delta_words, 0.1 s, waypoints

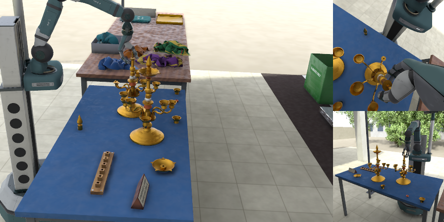R -162 610 1968, 58 80 -16, -77 60 21, 40, tips 16 19 125, 21 74 125, 4 74 125. Base. Camera 931, 2 42 91, 100 -4 0

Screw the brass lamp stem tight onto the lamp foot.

R right 0 ccw 6 open 1t499501499m499500500 B500500500
